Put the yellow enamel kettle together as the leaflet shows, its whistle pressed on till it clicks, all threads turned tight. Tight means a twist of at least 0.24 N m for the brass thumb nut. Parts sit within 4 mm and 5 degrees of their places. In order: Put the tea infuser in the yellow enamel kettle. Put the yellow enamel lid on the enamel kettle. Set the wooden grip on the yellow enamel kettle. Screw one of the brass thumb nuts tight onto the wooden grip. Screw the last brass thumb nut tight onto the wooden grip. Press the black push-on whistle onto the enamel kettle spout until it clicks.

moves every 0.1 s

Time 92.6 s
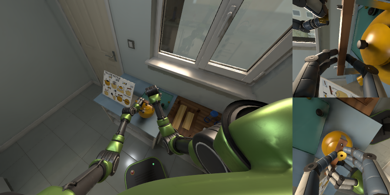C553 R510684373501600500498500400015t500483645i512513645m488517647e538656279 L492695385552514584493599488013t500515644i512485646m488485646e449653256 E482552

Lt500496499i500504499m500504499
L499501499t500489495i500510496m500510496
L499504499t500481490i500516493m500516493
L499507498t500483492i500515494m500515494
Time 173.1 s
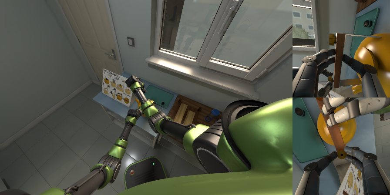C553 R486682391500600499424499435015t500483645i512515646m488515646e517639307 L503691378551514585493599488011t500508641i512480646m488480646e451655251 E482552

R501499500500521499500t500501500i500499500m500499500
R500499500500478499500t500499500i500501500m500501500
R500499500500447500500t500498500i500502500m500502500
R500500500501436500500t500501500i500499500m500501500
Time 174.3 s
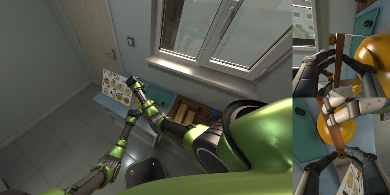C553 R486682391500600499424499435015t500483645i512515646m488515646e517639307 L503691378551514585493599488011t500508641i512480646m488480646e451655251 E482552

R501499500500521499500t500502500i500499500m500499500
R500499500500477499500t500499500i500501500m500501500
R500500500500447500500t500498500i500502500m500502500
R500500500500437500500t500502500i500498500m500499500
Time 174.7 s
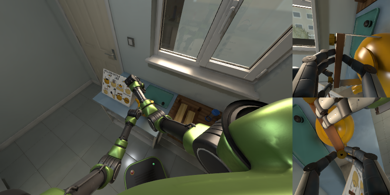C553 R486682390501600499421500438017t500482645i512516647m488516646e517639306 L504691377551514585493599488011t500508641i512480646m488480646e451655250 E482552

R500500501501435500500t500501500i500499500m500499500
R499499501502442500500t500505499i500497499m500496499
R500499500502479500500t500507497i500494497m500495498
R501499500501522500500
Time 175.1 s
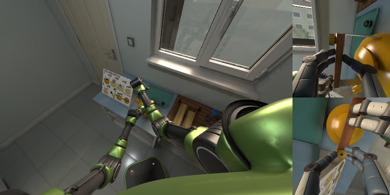C553 R486682391502600500484500401016t500483645i512516646m488515646e523645300 L503691378551514585493599488011t500508641i512480646m488480646e451655251 E482552

R501500500500552500500t500503499i500497499m500498499
R501499500500564500500
R501499499500566500500t500504499i500496499m500497499
R501499499500559499500t500503499i500497499
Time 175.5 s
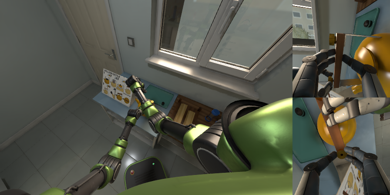C553 R486682391500600499424500435016t500482645i512515646m488515646e517639307 L504691378551514585493599488011t500508641i512480646m488480646e451655250 E482552

R501499500500520499500t500501500i500499500m500499500
R500499500500477499500t500499500i500501500m500501500
R500499500500447500500t500498500i500502500m500502500
R500499500500437500500t500501500i500499500m500501500
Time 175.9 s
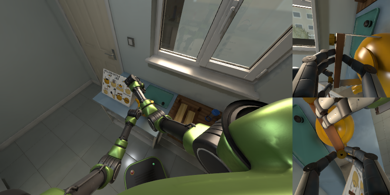C553 R486682390501600499428500431018t500481645i512517646m488516646e517639306 L504691377551514585493599488011t500508641i512480646m488480646e451655250 E482552

R500500501501434500500t500503499i500498500m500499500
R500500501501438500500t500507498i500495499m500495499
R500499501502457501500t500509497i500493498m500493498
hold
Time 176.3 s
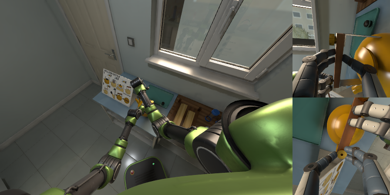C553 R486682391502600500493500400015t500483645i512516646m488515646e524646300 L503691378551514585493599488011t500508641i512480646m488480646e451655250 E482552

Rt500506498
R500499500t500504499i500495498m500496499
R500499500500500500500t500503499i500496498
R500499500500503500500t500502499m500497499
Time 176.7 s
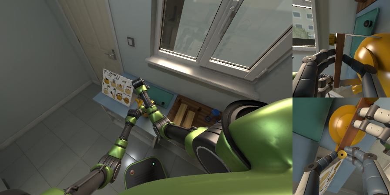C553 R486682391501600501498501400015t500483645i512516646m488516646e525646299 L503691378551514585493599488011t500508641i512480646m488480646e451655251 E482552

R500500500500522500500i500497499
R501500500500544500500
R501500500500559500500t500504499i500496499m500496499
R501500500500565500500t500506499i500495499m500495499
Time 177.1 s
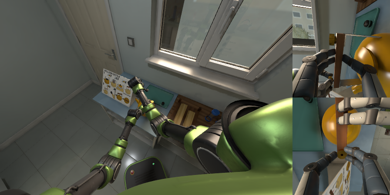C553 R486682391501600499447500415016t500483645i512515646m488516646e521643302 L503691378551514585493599488011t500508641i512480646m488480646e451655251 E482552

R501500499500566499500t500506498i500495498m500494498
R501500499500559499500t500505498m500495498
R501500500500521499500t500501499i500499499m500499499
R500499500500478499500t500499500i500501500m500501500
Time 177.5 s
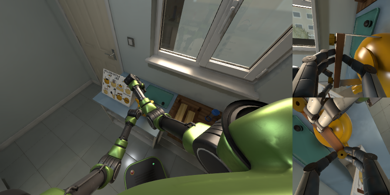C553 R486682391501600500413500451016t500483645i512516646m488516646e515636310 L504691378551514585493599488011t500508641i512480646m488480646e451655250 E482552

R500500500499447499500t500498500i500502500m500503500
R500500500500437499500t500500501i500499500m500501500
R500500500500435500500t500504499i500497500m500498500
R500499500501442500500t500508498i500494499m500494499
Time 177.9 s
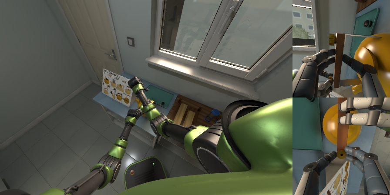C553 R486682391502600499461500408018t500481646i512517647m488517646e521643302 L503691378551514585493599488011t500508641i512480646m488480646e451655250 E482552

R500499500501480501500t500508497i500493498
R501500500501523501500t500508497m500495498
R501500500500552500500t500504499i500497499m500498499
R501500500500563500500
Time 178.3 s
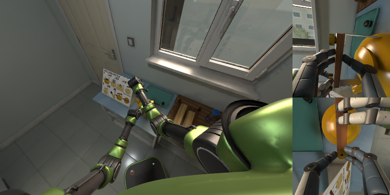C553 R486682391501600499447500415015t500483645i512515646m488515646e520643302 L503691378551514585493599488011t500508641i512480646m488480646e451655251 E482552

R501499499500566499500t500503499i500498499
R501499499500559499500t500503499
R501499500500521499500t500501500i500499500m500499500
R500499500500477499500t500499500i500501500m500501500
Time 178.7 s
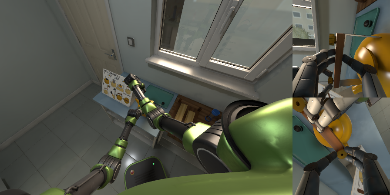C553 R486682391501600499411500455016t500482645i512516646m488516646e515636310 L503691378551514585493599488011t500508641i512480646m488480646e451655250 E482552

R500500500500447500500t500498500i500502500m500502500
R500500500500437500500t500501500i500499500m500500501
R500500500501435500500t500503499i500498499m500499500
R500499501502442500500t500507498i500495499m500495499
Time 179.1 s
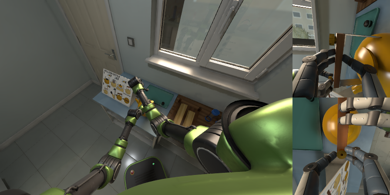C553 R486682391502600499470499405018t500482645i512517646m488516647e521643302 L503691378551514585493599488011t500508641i512480646m488480646e451655250 E482552

R500499500502480500500t500509497i500492498m500493498
R501499500501523500500
R501500500500552500500
R501500500500563500500t500506498i500495498m500495498
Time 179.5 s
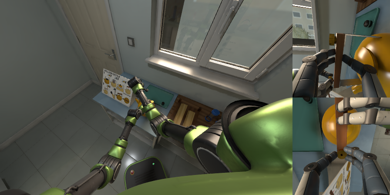C553 R486682391501600499456500410015t500483645i512515646m488515646e520643302 L503691378551514585493599488011t500508641i512480646m488480646e451655251 E482552

R501499499500565500500t500505499i500496499m500496499
R501499499500559499500t500503499i500498499m500498499
R501499500500521499500t500501500i500499500m500499500
R500499500500477499500t500499500i500501500m500501500
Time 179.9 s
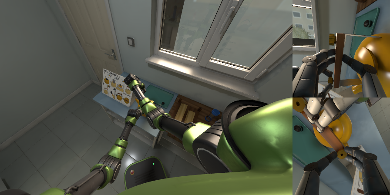C553 R486682390501600499413500452016t500482645i512516647m488516647e515636310 L504691377551514585493599488011t500508641i512480646m488480646e451655250 E482552

R500500500500447500500t500498500i500502500m500502500
R500500500500437500500t500501500i500498500m500499500
R500500500501435500500
R500499501501442500500t500503499i500498499m500498499
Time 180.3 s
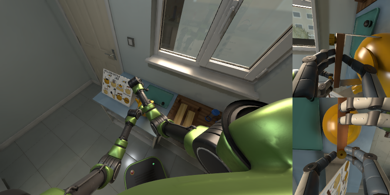C553 R486682391502600499470500405018t500481646i512516647m488516647e521643302 L503691378551514585493599488011t500508641i512480646m488480646e451655250 E482552

R500499501501480500500t500506498i500495498m500496499
R501500500501523500500t500506498i500495498
R501500500501552500500
R501500500501563500500m500495498
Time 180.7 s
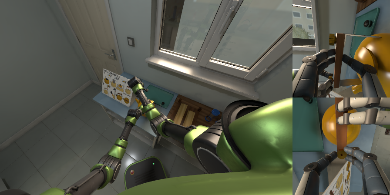C553 R486682391501600499447500415015t500483645i512515646m488515647e520643302 L503691378551514585493599488011t500508641i512480646m488480646e451655251 E482552

R501499499500566500500
R501499499500559499500t500503499i500497499m500497499
R501499500500521499500t500501500i500499500m500499500
R500499500500477499500t500499500i500501500m500501500
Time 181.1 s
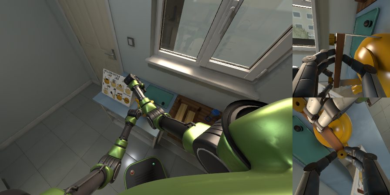C553 R486682390501600499412500452016t500482645i512516647m488515646e515636310 L504691377551514585493599488011t500508641i512480646m488480646e451655250 E482552

R500499500500447500500t500498500i500502500m500502500
R500499500500437500500t500501500i500498500m500499500
R500500500501434500500t500501500i500499500m500499500
R500500501501442500500t500505499i500497499m500496499
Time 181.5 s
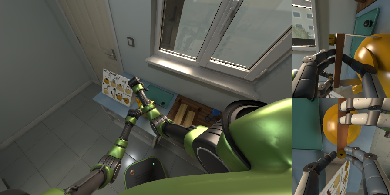C553 R486682391502600499470500404018t500481646i512517647m488516647e521643302 L503691378551514585493599488011t500508641i512480646m488480646e451655250 E482552

R500500501501480500500t500508497i500494497m500495498
R501500500501523500500t500508497i500494498m500494498
R501500500500552500500t500506498
R501499499500563500500t500505499i500496499m500495499
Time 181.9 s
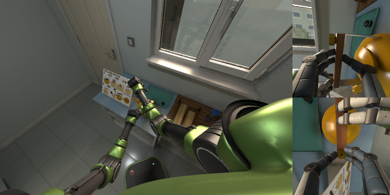C553 R486682391501600499456500410015t500483645i512515646m488515646e520643303 L503691378551514585493599488011t500508641i512480646m488480646e451655251 E482552

R501499499500566500500t500504499i500497499m500496499
R501499499501558499500t500503499i500498499m500497499
R501499500501520499500t500501500i500499500m500499500
R501499500500477499500t500500499i500501500m500501500
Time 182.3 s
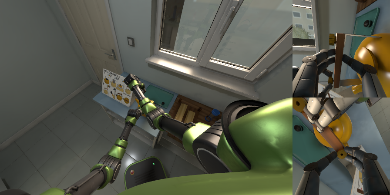C553 R486682390501600499413501451016t500482645i512516646m488515647e515636310 L504691377551514585493599488011t500508641i512480646m488480646e451655250 E482552

R500500500500448500500t500498500i500502500m500502500
R500500500500437500500t500502500i500498500m500499500
R500499500501434500500t500500501i500499500m500499500
R500499501501441500500t500504499i500497499m500496499
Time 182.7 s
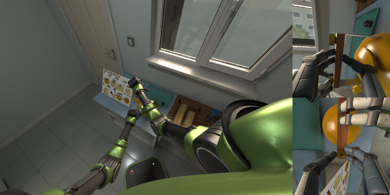C553 R486682391502600499470500405018t500481646i512516647m488516647e521644302 L503691378551514585493599488011t500508641i512480646m488480646e451655250 E482552

R500499501501479500500t500508497i500495498m500494498
R501500501501522500500
R501500500501552501500t500505498i500496499
R501499500501563500500t500503499i500498500m500496499
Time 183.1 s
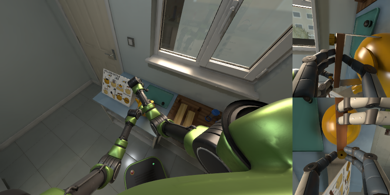C553 R486682391501600499456500410015t500483645i512515646m488515646e520643302 L503691378551514585493599488011t500508641i512480646m488480646e451655251 E482552

R501499499500566500500t500504499i500497500
R501499500500559499500t500503499i500498500
R501499500500521499500t500501500i500499500m500499500
R500499500500477499500t500499500i500501500m500501500
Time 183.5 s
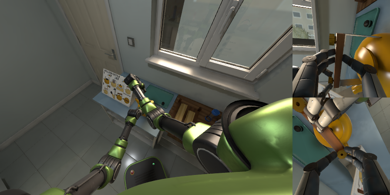C553 R486682390501600499412500452016t500482645i512516647m488516647e515636310 L504691377551514585493599488011t500508641i512480646m488480646e451655250 E482552

R500500500500447500500t500498500i500502500m500502500
R500500500500436500500t500502499i500498499m500499499
R500500501501434500500
R500499501502438500500t500502499m500497499
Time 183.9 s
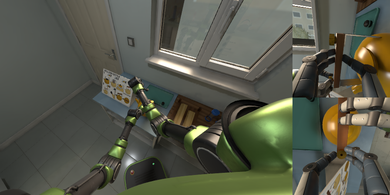C553 R486682391502600499471499404017t500481645i512516646m488516646e521643302 L503691378551514585493599488011t500508641i512480646m488480646e451655250 E482552

R499499501502457501500t500505499i500496499m500496499
Rt500507498i500493498m500494498
hold
Rt500506498i500493498m500493498
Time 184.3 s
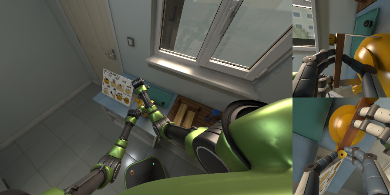C553 R486682391501600501498501400015t500483645i512515646m488515646e524646299 L503691378551514585493599488011t500508641i512480646m488480646e451655251 E482552

R500499500500500500500
R500499500500504500500m500494498
R501500500500522500500
R502500500500544500500t500505498i500494498
R502500500500559500500i500495498m500495498
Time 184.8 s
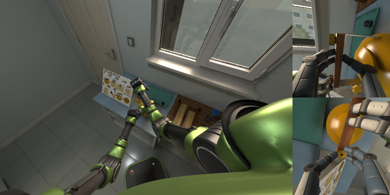C553 R486682391501600500474500403015t500483645i512515646m488515646e522645301 L503691378551514585493599488011t500508641i512480646m488480646e451655251 E482552

R502500500500565500500t500504499
R501500500500566499500
R502500500500558499500i500496499m500496499
R501499500500520499500t500501500i500499500m500499500
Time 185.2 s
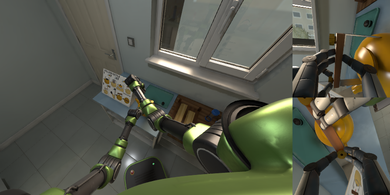C553 R486682391500600499418500443015t500483645i512515646m488515646e515637309 L504691378551514585493599488011t500508641i512480646m488480646e451655251 E482552

R501500501500477499500t500499500i500501500m500501500
R500500500500447500500t500498500i500502500m500502500
R500500500500437500500t500501501i500499500m500501500
R500500500500434500500t500502500i500497500m500498500
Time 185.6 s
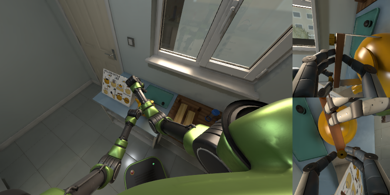C553 R486682391501600499442500418019t500481645i512517647m488517647e519642304 L503691378551514585493599488011t500508641i512480646m488480646e451655250 E482552

R500500501501441500500t500506498i500495498m500494498
R500500501502479500500t500509496i500493497m500492497
R501499500501522501500t500506497i500494498m500495498
R501499500501552501500t500505498
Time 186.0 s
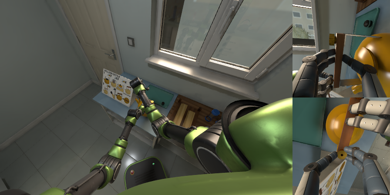C553 R486683391502600500479500402015t500483645i512515646m488515646e522645301 L503691378551514585493599488011t500508641i512480646m488480646e451655251 E482552

R501499500500563500500t500506498m500494498
R501499500500565499500t500507498
R501499500500558499500t500505499i500496499m500495499
R501499500501520499500t500502500i500499500m500498500
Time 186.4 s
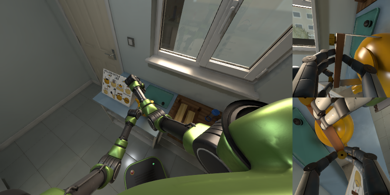C553 R486683391501600499413500450015t500483645i512515646m488516646e515636309 L503691378551514585493599488011t500508641i512480646m488480646e451655250 E482552

R500499500500478499500t500499500i500501500m500501500
R500499500500448500500t500497500i500502500m500502500
R500499500500437500500t500501499i500497499m500498499
R500500500501434500500t500501500i500499500m500499500
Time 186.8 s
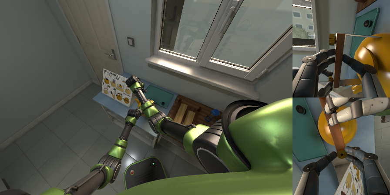C553 R486682391501600499442500418019t500481645i512517647m488517646e519641304 L503691378551514585493599488011t500508641i512480646m488480646e451655250 E482552

R500500501501441500500t500504499i500496499m500496499
R500500501501479500500t500507498i500494498m500495498
R501500500501522501500t500508497i500493497m500494498
R501500500500552501500
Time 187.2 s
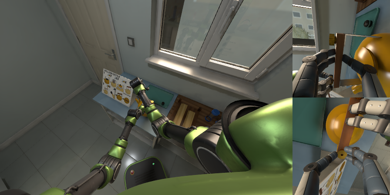C553 R486682391502600500473500404015t500483644i512515646m488516646e522645301 L503691378551514585493599488011t500508641i512480646m488480646e451655251 E482552

R501499500500563500500t500505499i500495499 L499510497
R501499499500565499500
R501499499501558499500t500504499i500496499m500496499
R501499500501520499500t500502499i500499499m500499499
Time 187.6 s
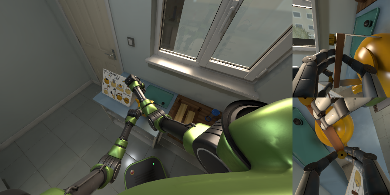C553 R486682391501600499413500450015t500483645i512515646m488516646e515637309 L503691378551514585493599488011t500508641i512480646m488480646e451655251 E482552

R500500501500477499500t500500499i500501499m500501500
R500500501500447500500t500498500i500502500m500502500
R500499500500437500500t500499500i500499500m500501500
R500499500500435500500t500504500i500496500m500498500
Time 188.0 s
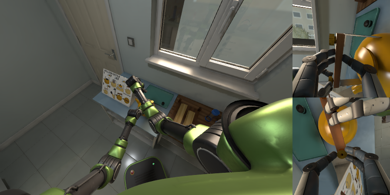C553 R486682391501600499443500418019t500481645i512517646m488517646e519642304 L503691378551514585493599488011t500508641i512480646m488480646e451655251 E482552

R500499501501442500500t500508498i500494498m500494498
R500500501501480500500t500509497i500494498m500493498
R501500500501523501500i500494498
R501500500500552501500
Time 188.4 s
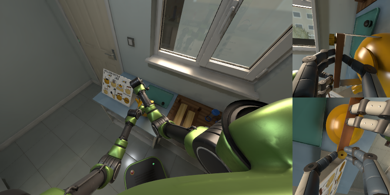C553 R486682391502600499473500404015t500483645i512515646m488516646e522645301 L503691378551514585493599488011t500508641i512480646m488480646e451655251 E482552

R501500500500563500500
R500500499500565499500
R501499499501559499500t500505499i500496499m500495499
R501499500501521499500t500502500i500499500m500499500
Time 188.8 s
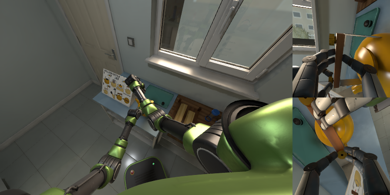C553 R486682391500600499413500450015t500483645i512515646m488516646e515637309 L503691378551514585493599488011t500508641i512480646m488480646e451655251 E482552

R500499501500478499500t500499500i500501500m500501500
R500500501500447499500t500498500i500502500m500502500
R500500500500437500500t500500501i500499500m500499500
R500500500500434500500t500502500
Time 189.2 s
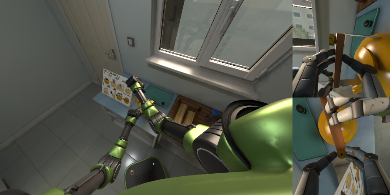C553 R486682391501600499443500418019t500481645i512517647m488518646e519642304 L503691378551514585493599488011t500508641i512480646m488480646e451655251 E482552

R500499500501442500500t500506498i500495499m500495499
R500500500501480500500t500509496i500493497m500494498
R501500500501523500500t500508497i500494498
R501500500500552500500t500506499i500496499m500496499
